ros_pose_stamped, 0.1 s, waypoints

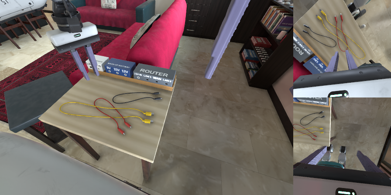R 364 -83 347, 0 0 -100, 0 -100 0, 128. L 420 369 190, 0 0 -100, -91 42 0, 30. Base. Camera 143 29 483, 62 24 -75, 37 -93 0
right_pose: {position: {x: 0.3636, y: -0.0826, z: 0.3466}, orientation: {x: -1.000, y: 0.001, z: 0.000, w: 0.001}}
right_gripper: {position: 0.1280}
left_pose: {position: {x: 0.4197, y: 0.3692, z: 0.1904}, orientation: {x: 0.538, y: -0.843, z: 0.000, w: 0.001}}
left_gripper: {position: 0.0296}
base: {forward: 0.0000, left: 0.0000, turn_left: 0.000}

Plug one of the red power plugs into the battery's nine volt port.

left_pose: {position: {x: 0.4055, y: 0.3297, z: 0.1620}, orientation: {x: 0.539, y: -0.842, z: 0.001, w: 0.002}}
